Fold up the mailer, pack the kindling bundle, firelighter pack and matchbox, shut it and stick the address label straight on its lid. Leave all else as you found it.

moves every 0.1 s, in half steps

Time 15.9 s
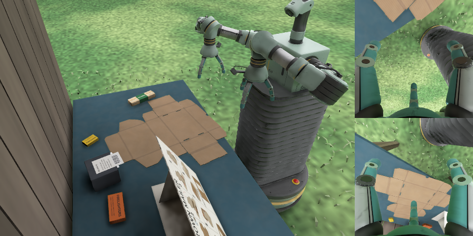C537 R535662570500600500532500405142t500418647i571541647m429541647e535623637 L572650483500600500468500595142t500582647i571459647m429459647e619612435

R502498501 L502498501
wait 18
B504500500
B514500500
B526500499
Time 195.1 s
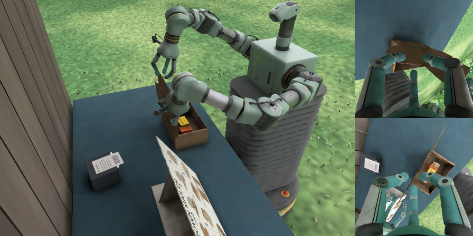C537 R478629502472596504592526530028t500478647i519511646m481511646e526593560 L487653461477582552414458528044t500530646i526485646m474485646e566629426

R503522504t500510496i489494495m512493495
R503532504t500505500i496498500m504498500
R501532503t500503501m502499501
R501524503t500500502i501500503m500500503e487526499
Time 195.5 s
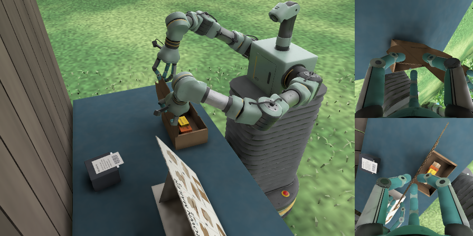C537 R478634502472596504592526530017t500484646i514508646m486508646e524595562 L487653461477582552414458528044t500530646i526485646m474485646e566629426

R501512503t500503501i498499501m502499501
R503506504t500505500i497498500m504498500
R501502503t500505500i496498500m505497500
R501502503t500505500i496498500
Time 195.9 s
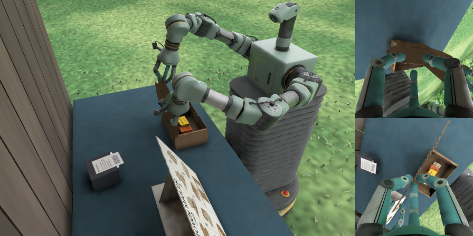C537 R478636501472596504592526530009t500488647i512507646m490507647e523597562 L487653461477582552414458528044t500530646i526485646m474485646e566629426

R501502503t500501500i496498500m504497500
Rt500500499i496498500m505496499
R503502504499500502500i496497500m505496499
R512504508496500514500t500500499i496497500
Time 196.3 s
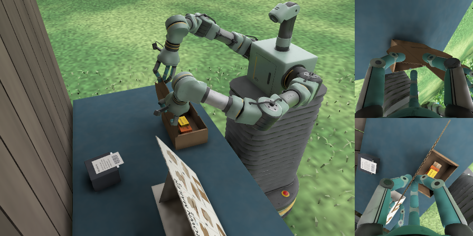C537 R478636501471596504592527530004t500487647i508505647m493505647e522597562 L487653461477582552414458528044t500530646i526485646m474485646e566629426

R525506512491500529500i495497500
R537510515488500541500t500512494i486492491m514491490
R546518519485500546500t500524486i474485477m527484477
R549528518483500550500t500532478i466480464m535479463
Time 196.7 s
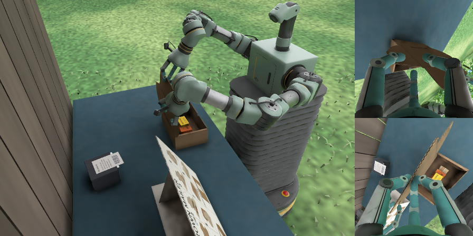C537 R484638503448585497582551527001t500487647i506503646m495503646e519597574 L487653461477582552414458528044t500530646i526485646m474485646e566629426

R549540518483500551500i467481465
R543552516483500551500m534480465
R536566512483500550500i467482467m533481466e496506503
R528574511484500548500t500528481e507494481
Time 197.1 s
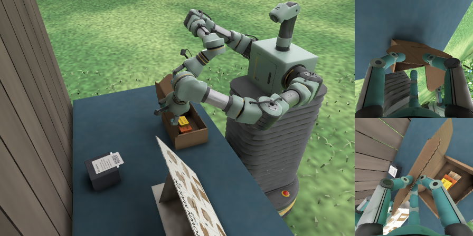C537 R491646506423563488560577519000t500490644i505502645m496502645e517598579 L487653461477582552414458528044t500530646i526485646m474485646e566630426

R518580508485500546500e516488457
R511570505489500537500e516492448
R505544504494500522500e511496463
Rt500526483i467480466
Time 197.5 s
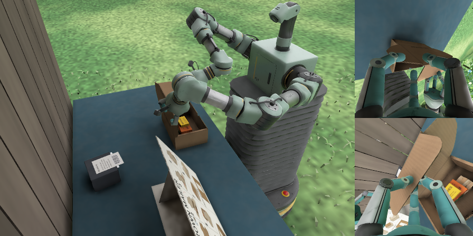C537 R492655506411543484542590513000t500491644i505504646m496504646e521594572 L487653461477582552414458528044t500530646i526485646m474485646e566630426

hold
hold
hold
hold
R499494502506500487500t500515492i479487484m521487484e499496513
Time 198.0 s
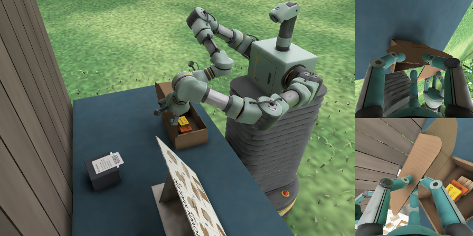C537 R492655506411543484541590513000t500491644i505504646m496504646e521594572 L487653461477582552414458528044t500530646i526485646m474485646e566630426

R499482502507500479500t500501499i498499499m502499499e505484522
R501470503510500474500t500499500i501500500m499500500
R501466503510500474500i500500499m500500499
R501460503509500476500t500499500i500500499m500500499
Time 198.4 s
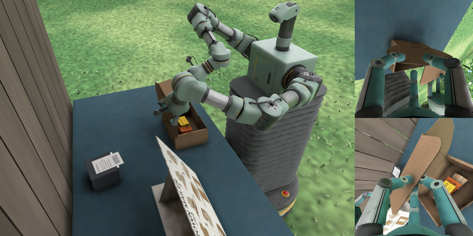C537 R493650506418556486554583517003t500489644i507505647m493505647e522591576 L487653461477582552414458528044t500530646i526485646m474485646e566630426

R501458503509500476500t500501500i499499499m501499499
R501454503507500477500t500492501i508504500m492504500
R501454503507500477500i507503500m493503500
R501452503506500478500t500484501i511506500m488506500
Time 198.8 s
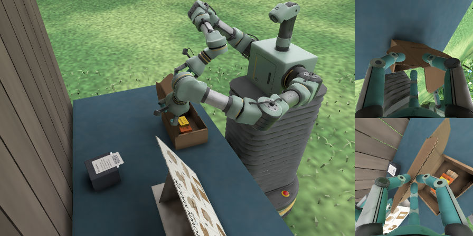C537 R493643506427568489565573521016t500482645i512508646m488508646e523588580 L487653461477582552414458528044t500530646i526485646m474485646e566629426

R505452503507500481500t500493501i506503500m494503500
R509452504506500483500t500491501i509504500m491505500
R507452512505498485500t500496501i507503500
R491458538499486484500t500498501i506503500m494503500
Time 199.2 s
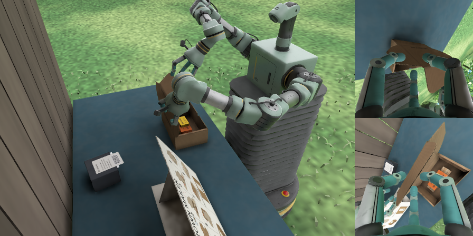C537 R494635507436576491573564524035t500472646i521512646m479512646e526585582 L487653461477582552414458528044t500530646i526485646m474485646e566629426

R471466566493474481500m496502500
R447478594490464480500
R434488608486456478500t500498500i503502500m497502500
R430494613484454477500
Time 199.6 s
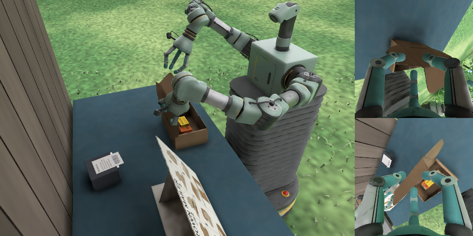C537 R485632523450582473574557537041t500471647i524514646m476514646e521591605 L487653461477582552414458528044t500530646i526485646m474485646e566629426

R428496612484452477500m498501500
R427502605484450477500
R426514591485446475500
R435546549486444474500
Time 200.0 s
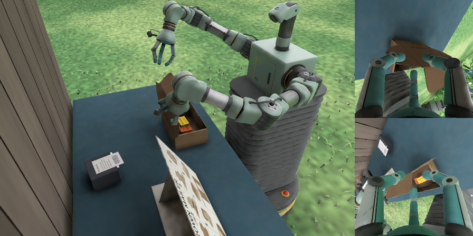C537 R472633541476585452568550554044t500470647i526515646m474515646e519606626 L487653461477582552414458528044t500530646i526485646m474485646e566630426

R446578503489442473500
R458600463490444473500
R470600446493450477500
R484568459496468485500
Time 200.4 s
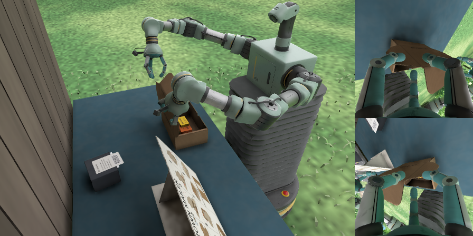C537 R465651535508583445554543572044t500470647i526515646m474515646e511618617 L487653461477582552414458528044t500530646i526485646m474485646e566630426

R496532480
R504504497
hold
hold
